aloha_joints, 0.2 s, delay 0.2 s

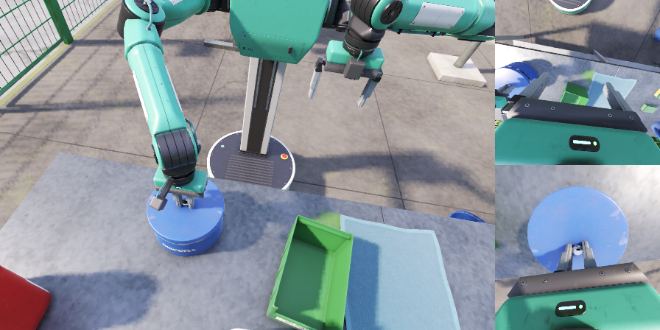R joints 98 14 -117 50 -67 76 -149, 783 -151 130, 0 1 -100, 0 -100 -1, 20. L joints 116 39 -95 99 -68 98 -119, 562 176 365, 0 0 -100, 0 100 0, 110. Torso joints 695. Camera 1126 0 755, -62 -1 -78, -14 99 9
[2.027, 0.678, -1.657, 1.730, -1.190, 1.712, -2.077, 1.00, 1.712, 0.239, -2.043, 0.872, -1.168, 1.330, -2.596, 0.18, 0.695]

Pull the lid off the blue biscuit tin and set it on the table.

[2.028, 0.678, -1.656, 1.731, -1.190, 1.712, -2.076, 1.00, 1.740, 0.298, -2.041, 0.926, -1.173, 1.338, -2.603, 0.00, 0.695]
